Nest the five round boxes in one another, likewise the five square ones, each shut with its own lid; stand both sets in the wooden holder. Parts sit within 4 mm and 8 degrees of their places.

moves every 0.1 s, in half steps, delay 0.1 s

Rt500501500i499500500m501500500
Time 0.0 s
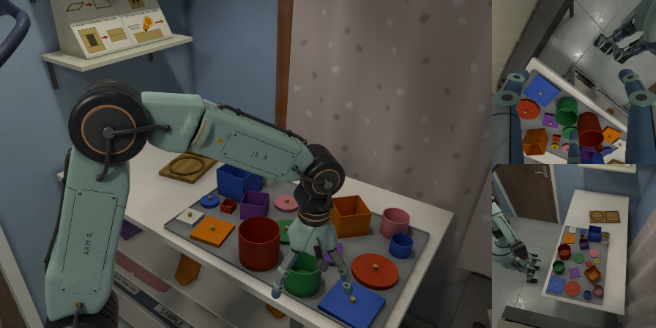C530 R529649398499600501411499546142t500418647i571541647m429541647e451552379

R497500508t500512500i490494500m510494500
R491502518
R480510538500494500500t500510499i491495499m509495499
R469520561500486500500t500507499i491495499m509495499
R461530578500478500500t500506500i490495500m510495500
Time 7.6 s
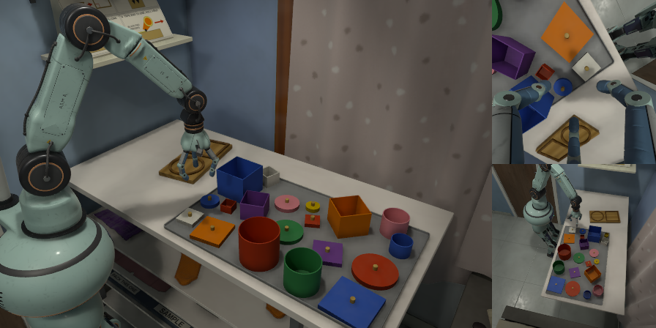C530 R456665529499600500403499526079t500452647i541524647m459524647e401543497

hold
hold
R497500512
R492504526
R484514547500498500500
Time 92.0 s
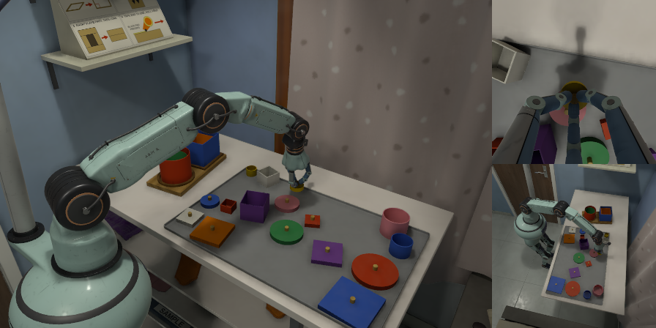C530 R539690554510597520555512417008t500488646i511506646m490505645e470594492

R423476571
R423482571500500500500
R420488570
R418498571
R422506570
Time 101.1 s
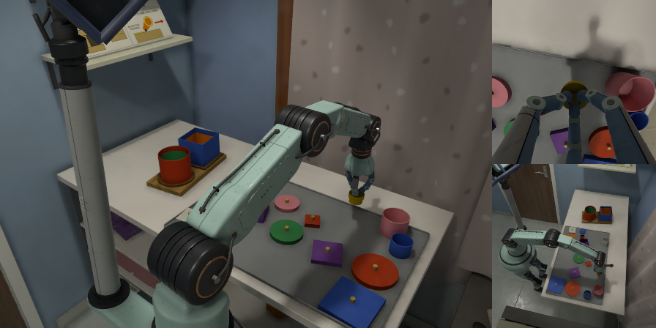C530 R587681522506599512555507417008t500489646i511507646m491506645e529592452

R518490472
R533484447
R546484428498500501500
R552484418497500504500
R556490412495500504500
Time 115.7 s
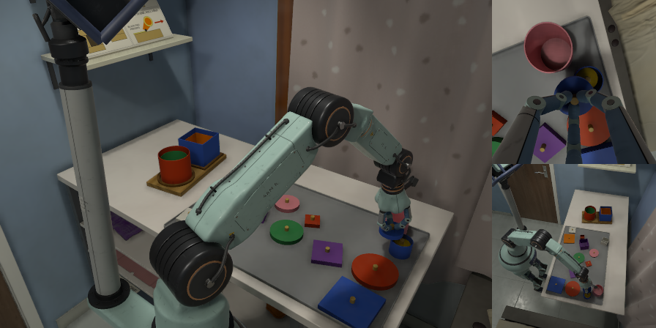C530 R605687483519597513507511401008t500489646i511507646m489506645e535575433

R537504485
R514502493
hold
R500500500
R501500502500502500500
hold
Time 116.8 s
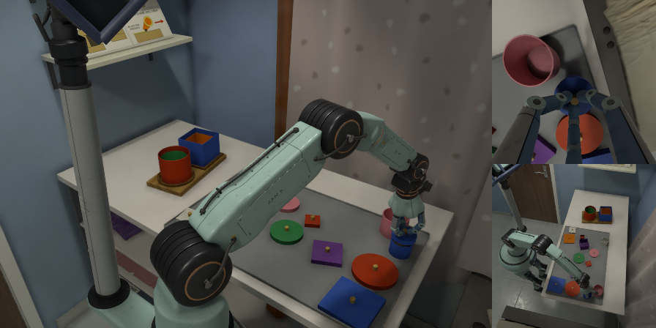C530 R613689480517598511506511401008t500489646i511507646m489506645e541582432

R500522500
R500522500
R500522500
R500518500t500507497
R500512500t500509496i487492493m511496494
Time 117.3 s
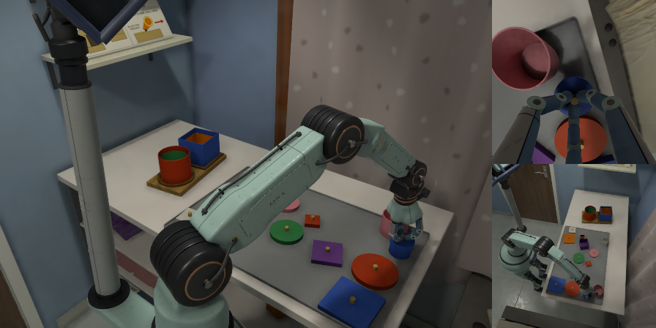C530 R613695480517598511506510401008t500489646i511507646m490506644e542586434

R500512500t500510495i486492491m512495493
Rt500511494i484491490m513494492
R500512500499500503500m513494493
Rt500511495
hold
R500510500
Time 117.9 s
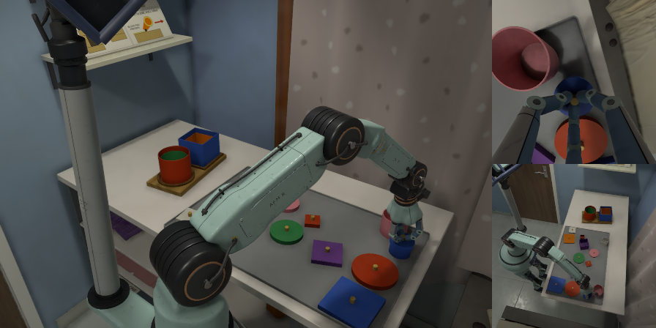C530 R613695481517598511506510401008t500489646i511506646m490506644e542586434

R500500500
R500486500
R504460498
R506436499t500507496i489493494m509496495
R510420507
R510414522
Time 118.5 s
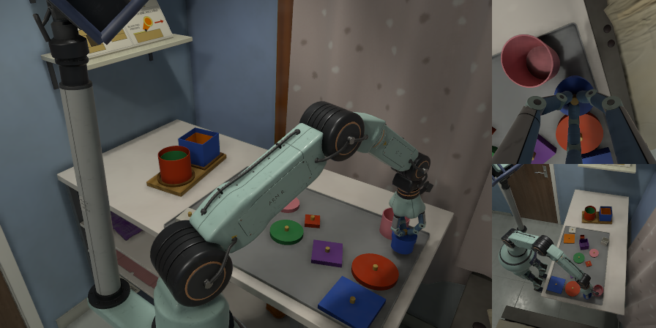C530 R614689480516598511506510401008t500489646i511507646m490506644e541582432

R505430548500500500500t500508496m510496495
R499452573t500509496i487492493m512495494
R497482583t500511495i485491491m513494493
R500500580i484491490m514493492
R500508557502500499500t500511494
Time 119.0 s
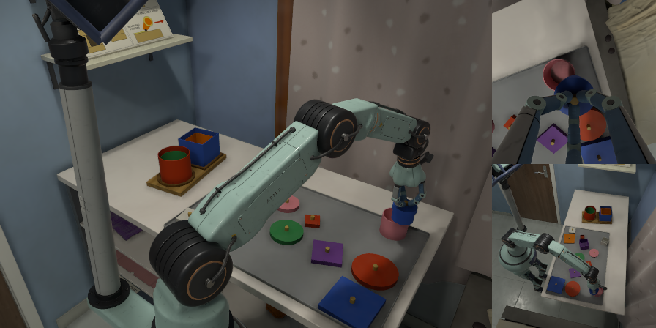C530 R615672495516598511506510401008t500489646i511507646m490506644e539585437

R502508537
R500504515
R500502504
hold
hold
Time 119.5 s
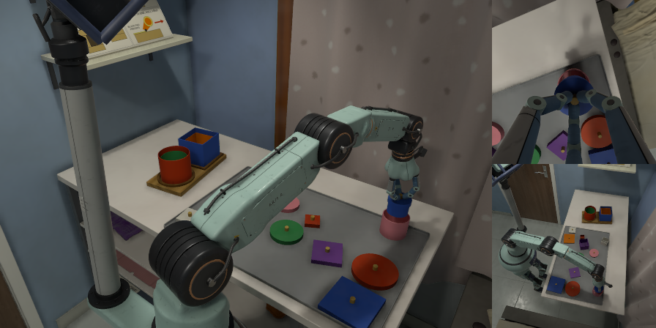C530 R615673504516598511506510401008t500489646i511507646m490506644e540593442

R502512499
R503526501499500503500
R503540501
R501550502t500509495i487492492m512495493
R500558500t500507497i489493494m510496495
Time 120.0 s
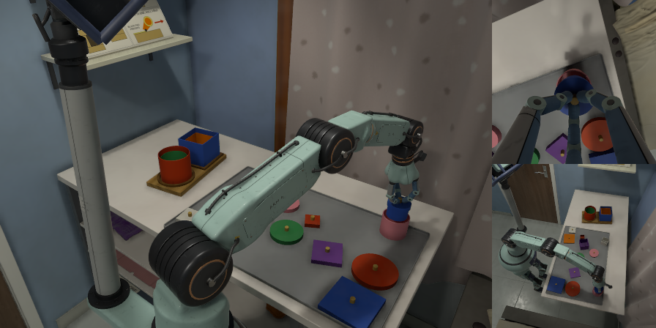C530 R616678504515598511506510401008t500489646i511507646m490506644e541597443

R500564500
R500554500
R500538500
R500518500
hold
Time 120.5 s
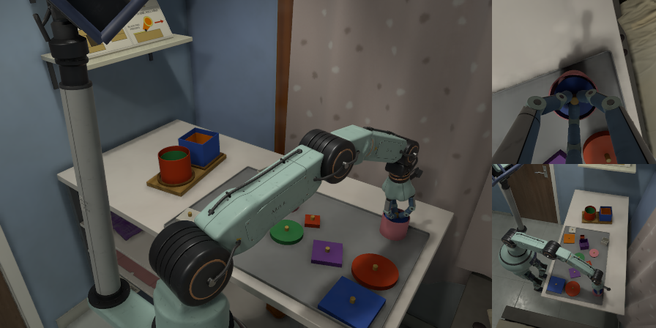C530 R616693504515598511506510401008t500489647i511507646m490506644e542604444

hold
R500500500
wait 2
R498502501
R498504501
R498504501
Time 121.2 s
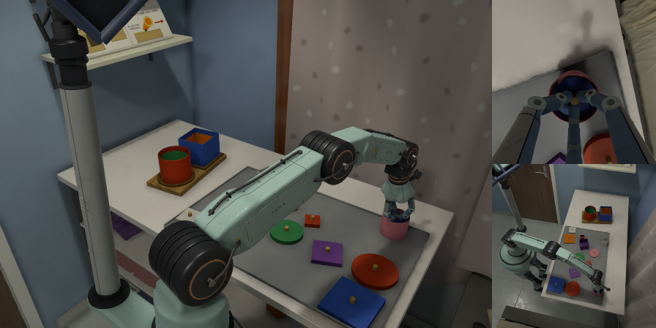C530 R615694504515598511506510401008t500489647i511507646m490506644e542605444

R500504500
hold
hold
Rt500506497i491495495m508497496
Rt500502499i497498499m503499499
Rt500499500i501501500m499501500
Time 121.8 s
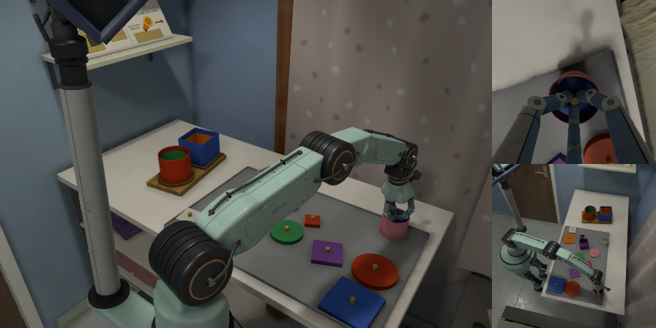C530 R615694504515598511506510401008t500488647i511507646m490506644e542605444

Rt500498500i501501500m498501500
hold
hold
Rt500498500i502501500m497502501
R500498500
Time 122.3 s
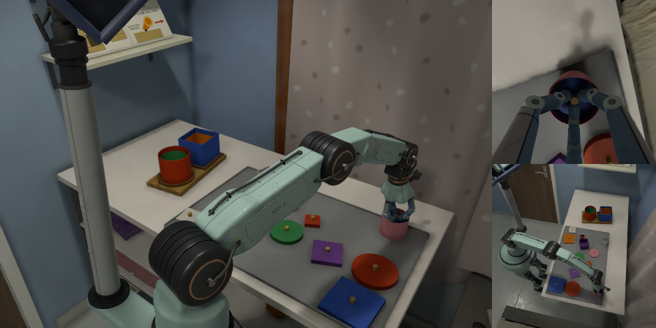C530 R615694504515598511506510401012t500486647i513508647m489506644e542605444

R500496500m496502501
R500490500
R500488500m497502500
R500492500
Rt500498500m501500501
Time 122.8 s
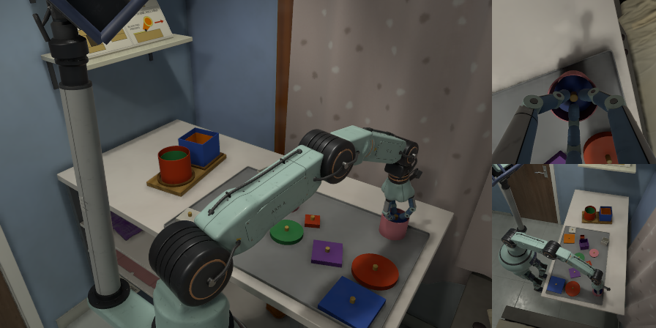C530 R615693504515598511506510401017t500484647i515509647m485508645e542604444

hold
Rm501500501
hold
R501502502502500499500m499500501
R502504504503500496500
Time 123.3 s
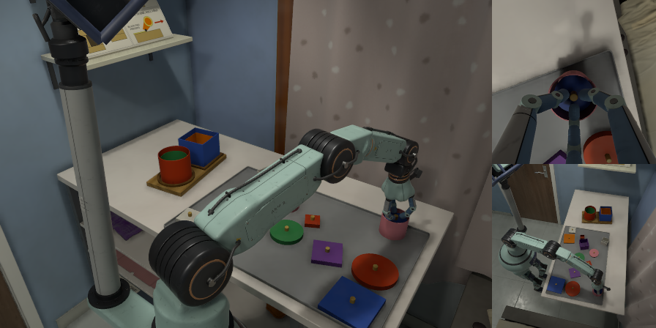C530 R615692504515598511506510401019t500482647i515509647m486509646e542604444

R502506504502500495500
R502508504503500496500
R501510502
R500512500
hold
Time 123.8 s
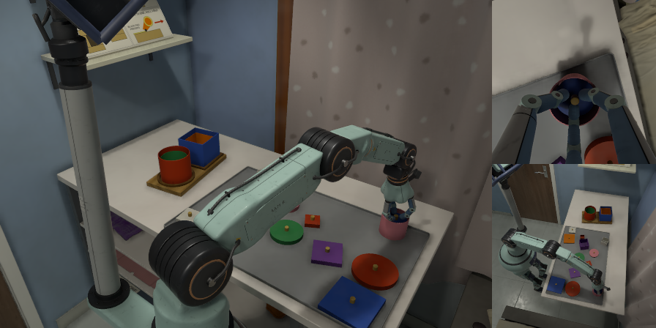C530 R616694505518597513506512401018t500482647i515509647m487508646e542603444

Rm497502501
hold
Rm496503502
Rt500505500i495497500m501500502
Rm501499502
Rt500505500i495497500m502499501
Rt500505500i500500499m498501501
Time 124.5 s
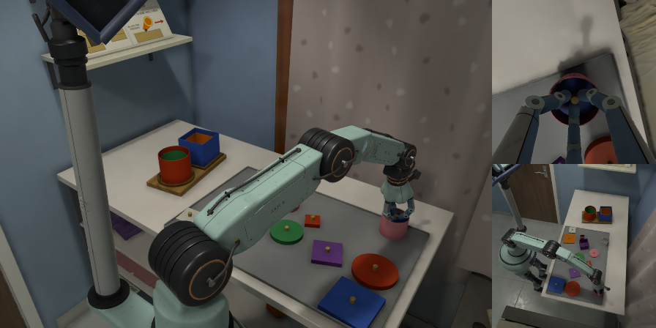C530 R616694505518597513506512401011t500487647i513507648m489506646e542603444

Rt500501499i496498498m501500500
Rt500506497i490495495m506496497
Rt500510494i484491491m512493493
Rt500513493i481490489m515491491
Rm515492491
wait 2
R500500500
R500496500
R502494499t500510495i484492491m512494493
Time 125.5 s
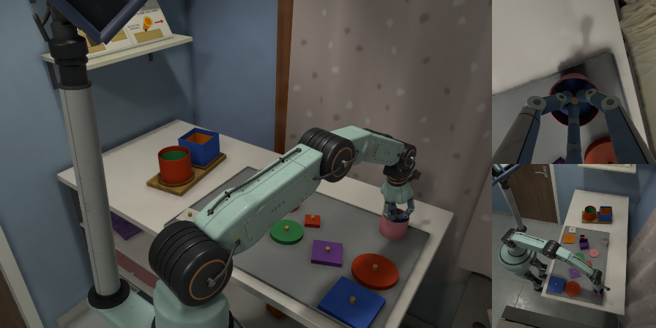C530 R616694505518597513506512401008t500489646i512506647m490505645e542603444

R500492500t500508496i487493493m510495495
R500494500
hold
hold
R497500499
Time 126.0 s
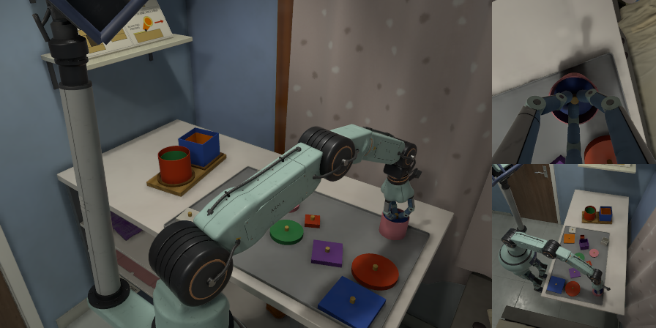C530 R616693505518597513506512401008t500489646i511507647m490505646e542602444

R494502496
R494506496
R495508498
hold
R500504500
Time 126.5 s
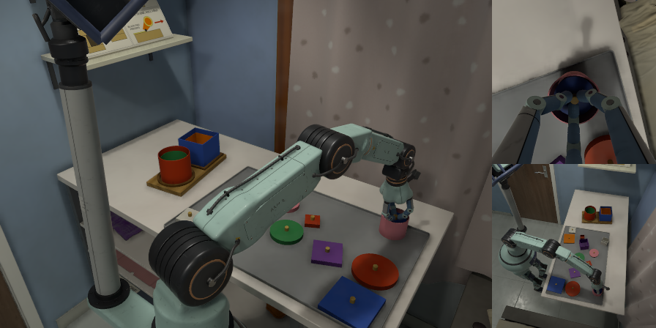C530 R615694504518597513506512401008t500489646i512507647m490505645e541601444

Rm511496494
Rm512496494
Rt500507496i489494494m510496495
Rt500502499i496498499m503499499
Rt500499500i501501500m499500500
Rt500498500i502501500m498501500
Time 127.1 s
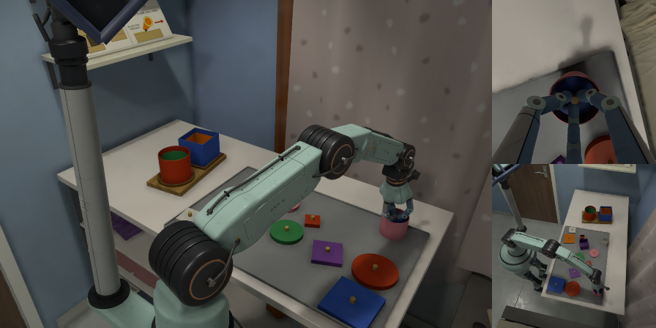C530 R615694504518597513506512401009t500488646i512506647m490505645e541601444

hold
hold
R500500500m498501501
R500496500m497502501
R500490500
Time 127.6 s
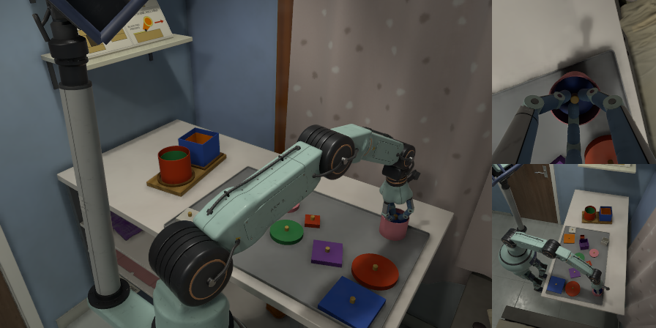C530 R615694504518598513506512401012t500486646i514508647m489505645e541601444

R500486500
R500488500t500498500i501501500m497502500
R500492500t500497500m498501500
R500494500
Rm499501501
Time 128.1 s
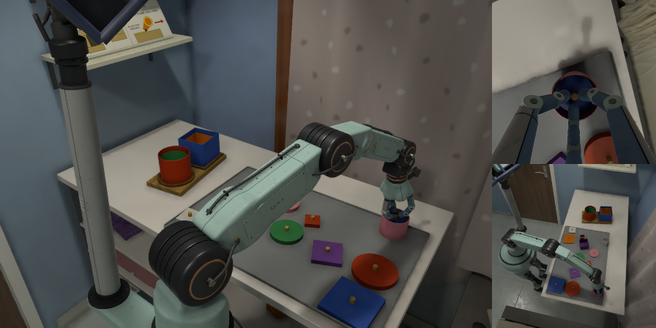C530 R615691504518597513506512401017t500484646i515508647m486508646e541600443

Rt500499500i500501499
hold
hold
R503502501498500501500
R504506503495500504500
R506508504494500507500
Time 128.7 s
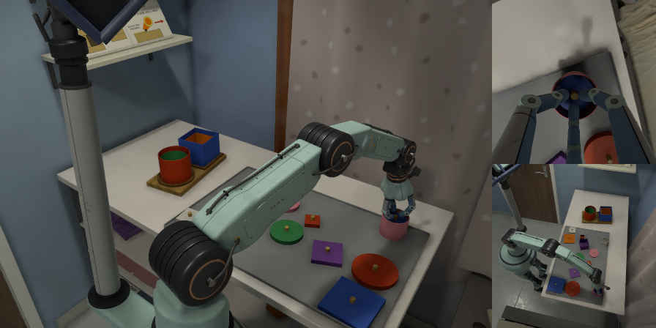C530 R615691504518598513506512401019t500482646i515509646m485509647e541600444

R506510504496500506500
R503512501497500504500
R500514500
hold
R500504500
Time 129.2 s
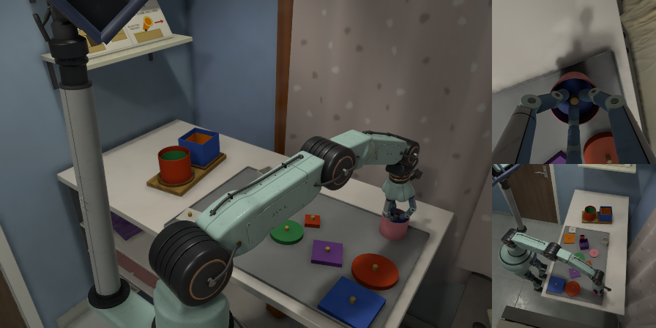C530 R616694505514599509506509401019t500482646i515509646m485508646e543609445

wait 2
Rt500504500i496498500m503498500
hold
Rt500505500i496497500m503498500
Rt500504500i496497500m499501501
Rt500505500i501500500
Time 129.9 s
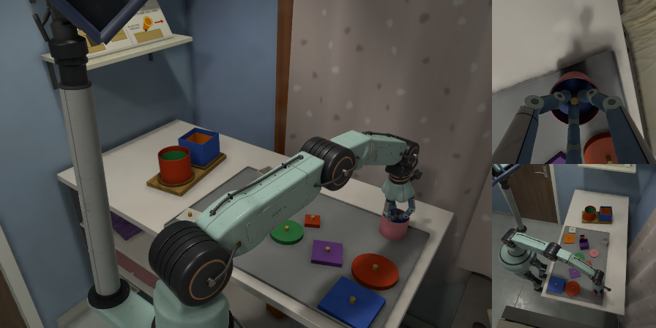C530 R616694505514599509506509401011t500487647i512507647m488506646e543609445

Rt500504498i494497497m505498498
Rt500508495i488493493m512494494
Rt500511493i483490489m516490490
hold
Rm514492491
hold
